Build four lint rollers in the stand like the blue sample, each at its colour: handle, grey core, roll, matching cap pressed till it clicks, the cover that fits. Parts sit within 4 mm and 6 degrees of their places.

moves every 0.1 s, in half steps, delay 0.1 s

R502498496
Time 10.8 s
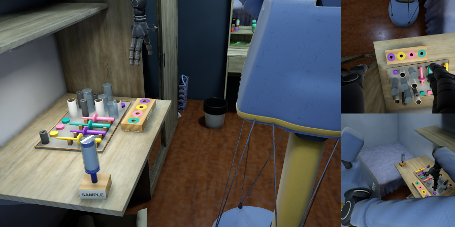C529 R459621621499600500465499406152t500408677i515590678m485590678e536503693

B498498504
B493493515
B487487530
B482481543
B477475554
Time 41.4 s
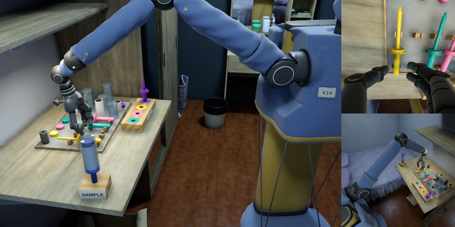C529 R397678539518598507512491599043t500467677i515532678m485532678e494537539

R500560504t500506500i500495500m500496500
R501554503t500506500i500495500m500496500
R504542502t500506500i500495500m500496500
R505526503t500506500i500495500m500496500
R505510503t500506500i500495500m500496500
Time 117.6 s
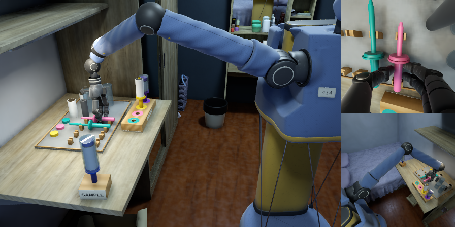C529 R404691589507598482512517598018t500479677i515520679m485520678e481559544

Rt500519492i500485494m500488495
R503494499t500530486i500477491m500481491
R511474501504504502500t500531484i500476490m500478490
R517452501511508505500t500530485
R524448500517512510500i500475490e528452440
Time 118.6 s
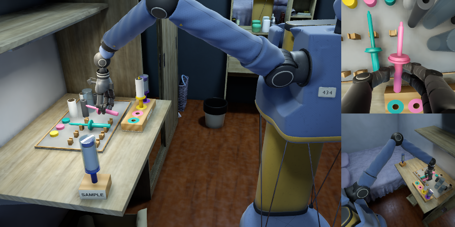C529 R412680589489599507530496595014t500482676i515519678m485519678e496539518

R529480498527520519500
R533478500527520519500
R534478503527520519500
R532480502527520519500
R530484501527520519500
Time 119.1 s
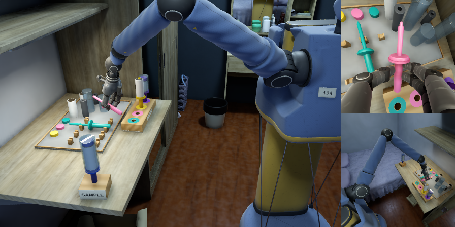C529 R419675589476592531548483586014t500482676i515519678m485519678e505537497

R530486501527520519500
R530488503527520519500
R529490504527520519500
R529490504527520519500e520530447
R530492503527520519500e514508475
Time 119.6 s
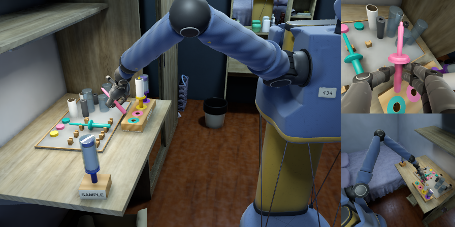C529 R426672590470576558566474570014t500482676i515519678m485519678e515544475

R533490504525516522500e507496494
R536492508524514524500e501496503
R539494507522512528500e491502509
R541496508524510529500e483508514
R541496508524508529500e472518518
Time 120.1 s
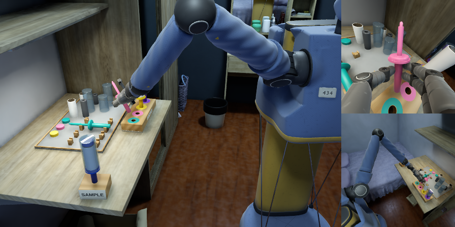C529 R436670592463551578582478553014t500482676i515519678m485519678e518541474

R540500510523508531500e459532523
R539502511523508531500e447542528
R536504512522508530500e447564515
R536506512522508530500e446578508
R534506511522508528500e442580515
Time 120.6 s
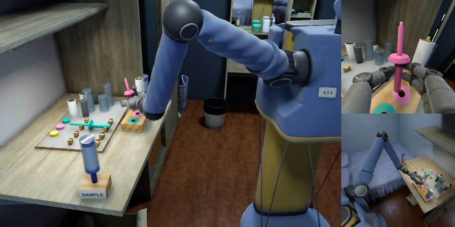C529 R445670594459526588589491544014t500482676i515519678m485519678e510548478

R528506511517506521500e450566523
R519504511510504516500e460548524
R512502508507504510500e469532525
R506500505505502504500e476520524
Re484514517
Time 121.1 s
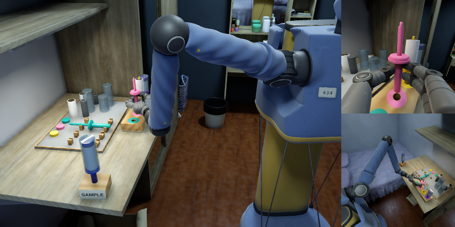C529 R451670596460509591592500540014t500482676i515519678m485519678e499560484

hold
hold
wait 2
R503498503
R502498505
R502498505
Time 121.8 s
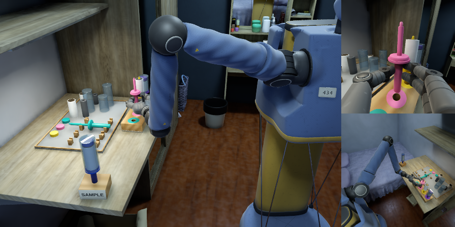C529 R451671596460509591592500540014t500482676i515519678m485519678e498560485

hold
hold
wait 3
R503512497
R506526492
R505528494
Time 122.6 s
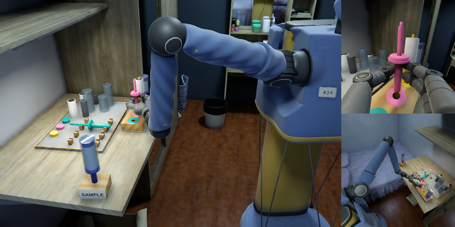C529 R451673596460509591592500540014t500482676i515519678m485519678e498561485

R503526499497500501500
R504532502
R503538503t500528486m500477490
R501536503
R502528501
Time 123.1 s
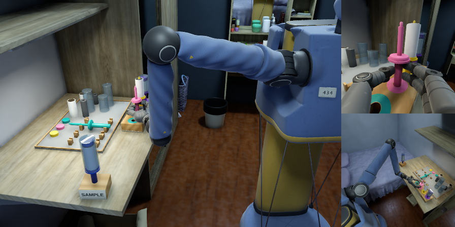C529 R451683595461510591592500540014t500482676i515519678m485519678e492571488

R504512502
hold
R503498503
hold
Rt500522490i500481493m500482493
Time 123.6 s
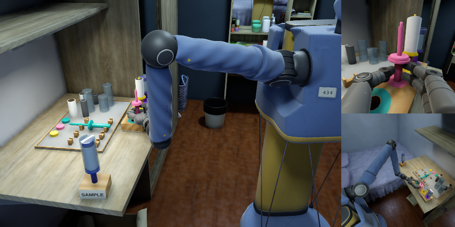C529 R451685595460510591592500540014t500482676i515519678m485519677e491572489

Rt500508497i500493498m500494498
Rt500499500i500501500m500501500
Rt500498500i500502500m500502500
R503498499t500497500i500503500m500503500
R511496481499500497500t500497500i500504500m500504500
R518490460498500495500t500487500i500512500m500512500e517482482
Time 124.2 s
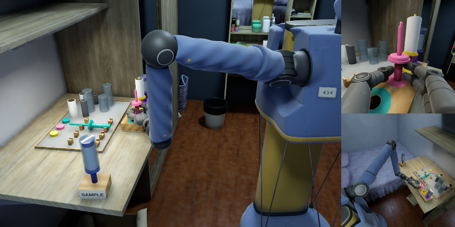C529 R452685594461510591592500540021t500478677i515522678m485522678e491572489

R528478436497500492500i500510500m500510500e530462472
R532468427494502489500e540438476
R522460448489500482500
R507458479484498473500
R492452498483498470500
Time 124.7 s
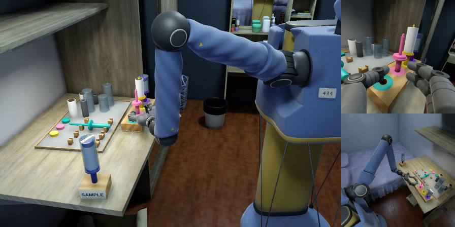C529 R457679579462521590591491541043t500466677i515532678m485532678e501557484

R484448506484498468500
R476452504482498467500
R471458502481498469500
R465464499481498469500
R461472499481496469500
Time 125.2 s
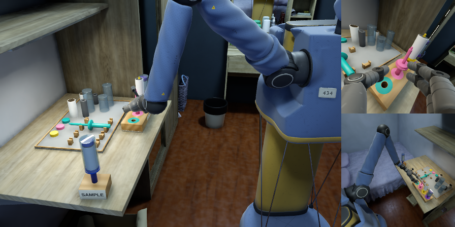C529 R451667579469545584584472546044t500466677i515532678m485532678e514527498

R457480498480494471500
R457486498479492473500
R461490498479490475500
R466494497478486477500
R468498498475484478500
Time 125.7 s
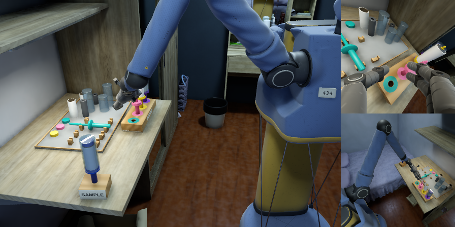C529 R439664578479569570569460560044t500466677i515532678m485532678e519512518

R465498499475486478500
R461500498477486478500
R460504497477484478500
R458506496475484478500
R457506498475486478500
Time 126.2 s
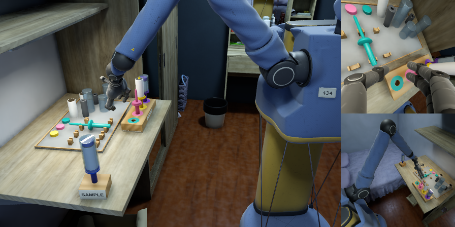C529 R428666576488586550550462578044t500466677i515532678m485532678e518510535

R457508498475486478500
R456510495477484478500
R452512493477484478500
R452514495477486478500
R450516494477486478500
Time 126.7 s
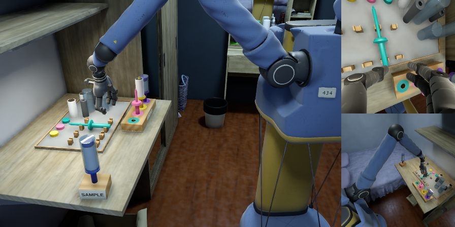C529 R416669574500595531533470590044t500466677i515532678m485532678e511515545

R448518494474486479500
R452518493474486479500
R458516496477486483500
R471510496481488489500
R486504498487492494500
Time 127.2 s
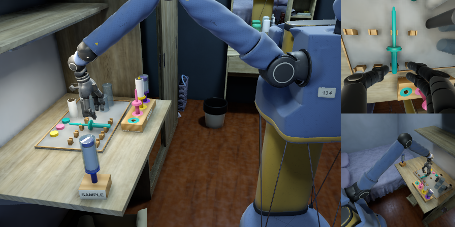C529 R402675572517598510515488598044t500466677i515532678m485532678e497532558

R496500500493496497500
hold
R501500498
hold
hold
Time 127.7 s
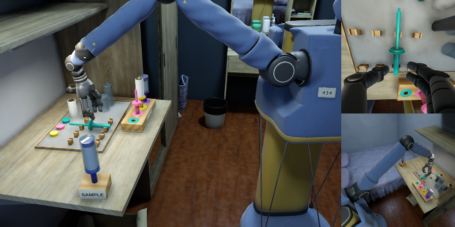C529 R401675572518598507513491599044t500466677i515532678m485532678e496533560

R502496501
hold
hold
R503496499
R503496497
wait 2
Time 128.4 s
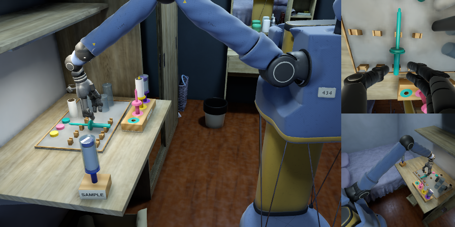C529 R401675571518598507513491599044t500466677i515532678m485532678e496533560

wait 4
R500522500498500499500t500505500i500494500m500495500
R499548502
R499560502499498502500t500505500i500494500
R501556503t500505500i500494500m500495500
R504542502t500505500i500494500m500496500
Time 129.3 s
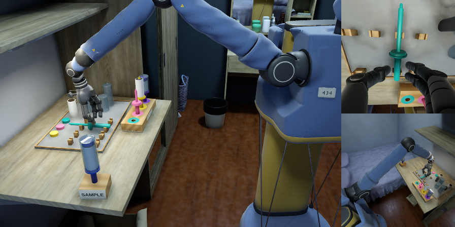C529 R401684571519598506512492599034t500471677i515527678m485528678e493538561

R504526500t500505500i500494500m500496500
R503510499500500500500t500505500i500494500m500496500
Rt500505500i500494500m500496500
Rt500505500i500499499m500496500
R502498501t500505500i500500499m500496500
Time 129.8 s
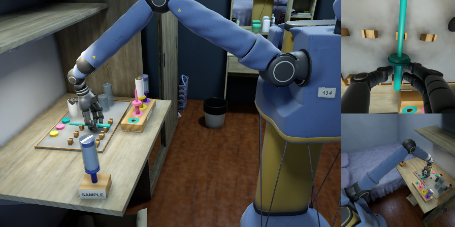C529 R401692572518598506512492599021t500478676i515520679m485522678e490542561

Rt500499500m500496500
R503494499t500505498i500494498m500497499
R509474500502502501500t500516493i500485495m500488496
R517454501505504504500t500527487i500477491m500481492
R527448504512506512500t500529485i500476490m500478490
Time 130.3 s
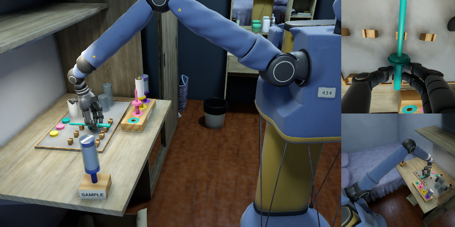C529 R402689572518598507513491599015t500481676i515519678m485519678e493538560

R531458503518510517500i500476490
R527470499521514521500m500479491
R524480500522516523500
R526484501524516524500
R530480501524516524500
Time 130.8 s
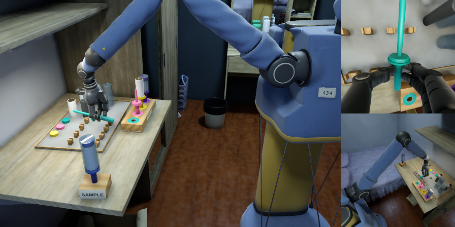C529 R408680572501597523528477593014t500482676i515519678m485518677e503524550

R535478501523516526500
R537478502523516526500
R536480503524516524500
R534484503524516524500
R532488502524516524500e498508446
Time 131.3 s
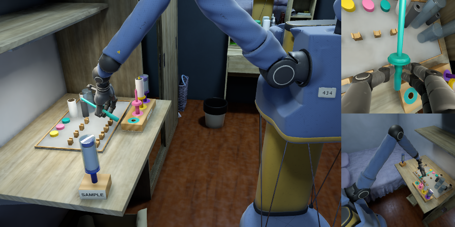C529 R417675573484588545548467581014t500482676i515519678m485518677e510517537

R532488502524516524500
R531488503524516524500
R534488503524516524500
R534490503523516526500
R533492504522514528500
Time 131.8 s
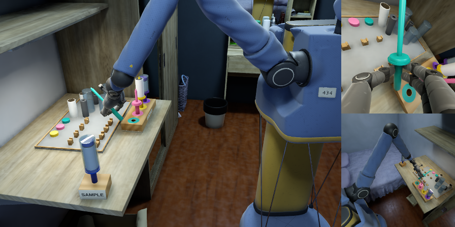C529 R424672574475572564566464566014t500482676i515519678m485518677e511519524

R540492505520510529500
R546492506518506533500
R548494507517506534500
R546498506515506534500
R543502507516504532500
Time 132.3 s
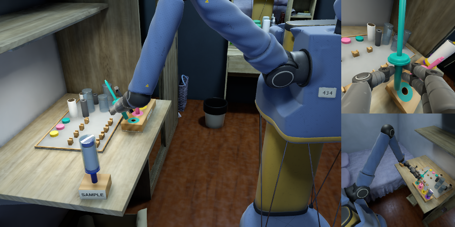C529 R435670575463551578581476554014t500482676i515519678m485518677e510525509

R541502506518504533500
R541502506517504534500
R539504507516504532500e470584442
R531504505512504526500e479576444
R522502506509504518500e488562450
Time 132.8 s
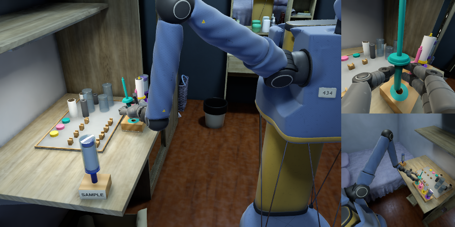C529 R446671576454524585587496548014t500482676i515519678m485518677e503545491

R514500504505502509500e497542459
R507500503502502505500e502528468
hold
R502498501500500500500
hold
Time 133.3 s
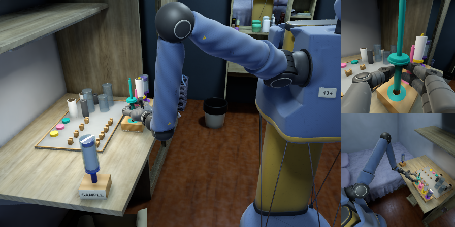C529 R449672576454517587588500547014t500482676i515519678m485518677e504551484

hold
hold
hold
R503498503
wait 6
R501508503497500501500
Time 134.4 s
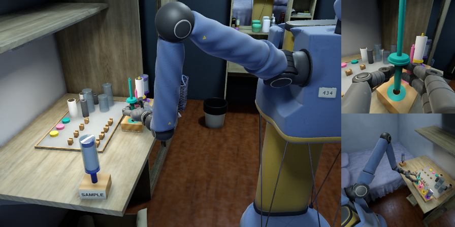C529 R449672576454517587588500547014t500482676i515519678m485518677e504551484

R501518503t500527486m500478490
R503522503497500501500
R503522503
R503528503
R501536503
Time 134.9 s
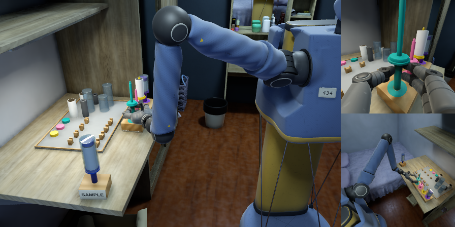C529 R448678576454519587588501547014t500482676i515519678m485518677e500556486

R501536503
R501526503
R503512503
hold
R504498502
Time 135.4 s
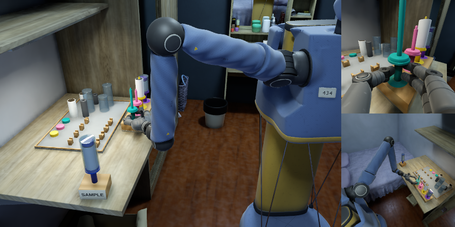C529 R448685577454518587588501547014t500482675i515519678m485518677e497562486

hold
Rt500521491i500482493m500483493
Rt500507497i500494498m500494498
Rt500499500i500501500m500501500
Rt500498500i500502500m500502500
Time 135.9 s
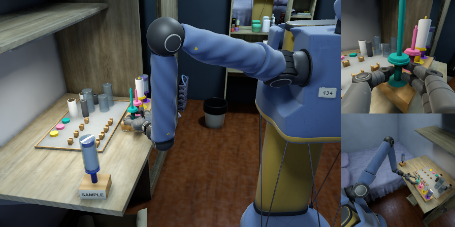C529 R449685577454519587588501547016t500480676i515519678m485518677e497562487

R503498499t500497500i500503500m500503500
R513492482t500497500i500504500m500504500e508498488
R528482462t500487500i500512500m500513500e518486480
R545462450495500502500e531458481
R552444449489502504500e544428491
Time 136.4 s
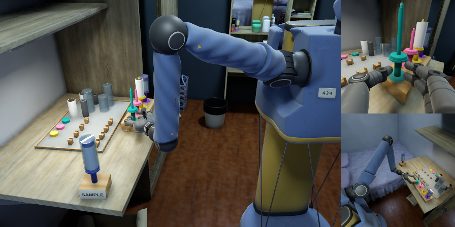C529 R453683571453519586588502547033t500472676i515527678m485527677e499560484

R552432460481506507500m500504501e552402511
R547426473476508509500
R522426481473508512500e565384536
R486430483470510513500t500500501e562392546
R456446486469512510500e541414565
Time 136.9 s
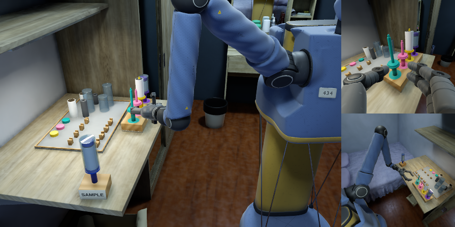C529 R462665561455533583589518541045t500466676i515533678m485533678e515532488

R439472494470516508500e509446575
R428494498470518508500e486474573
R422502497470520508500e476488571
R417506499470520508500e466500568
R407512501470520508500e458514567
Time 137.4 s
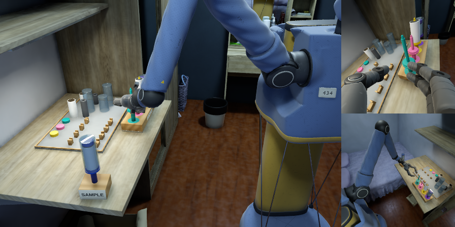C529 R441661559467555576592535515045t500466677i515533678m485533678e518516511

R400516502472518509500e450526561
R395522502474516508500e446536554
R395522504474516508500e445544547
R395524504474516508500
R395522504476514509500
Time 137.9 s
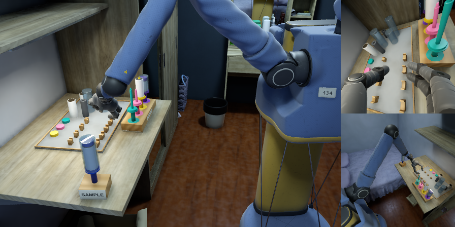C529 R412668559476571566590542488045t500466677i515533678m485533678e505524526

R395522504476514509500
R395524502474514508500e445566534
R397524503476514509500e446572521
R397524503476514509500e445578523
R396524505474516508500
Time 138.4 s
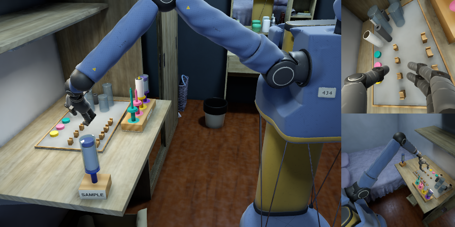C529 R385675559480582553585542468045t500466677i515533678m485533678e495536533

R407522506472516509500
R427518506471518511500
R440514505472522507500
R443516504475524502500
R447520504475526497500
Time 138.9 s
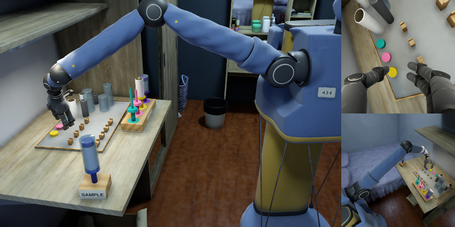C529 R361681560485593533573533439045t500466677i515533678m485533678e482558546

R456518504475528497500
R464514506475528497500
R474510508476528495500
R481508509478528496500
R483508508478528496500
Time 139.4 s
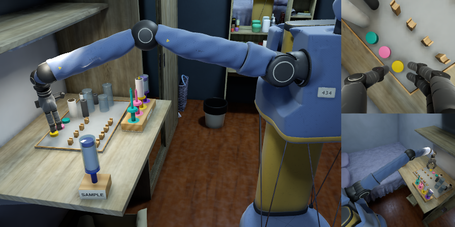C529 R352686561496599514556515418045t500466677i515533678m485533678e475576551

R489508504480524495500
R495506502486516498500
R499502502492510498500
R504496502496506500500
R506498501
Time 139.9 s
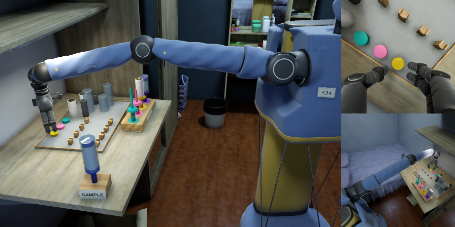C529 R349688561500600501541500409045t500466677i515533678m485533678e472592553

hold
hold
hold
hold
hold
hold
